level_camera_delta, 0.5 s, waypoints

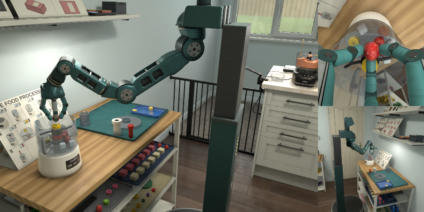R -433 474 1099, 0 100 0, 99 0 -12, 22, tips 0 -22 152, 20 12 152, -11 7 152. Base. Camera 699, 1 35 94, 100 -2 0

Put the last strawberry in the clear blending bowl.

R501473510500503500510t500495500i504503500m493504500 B500500500
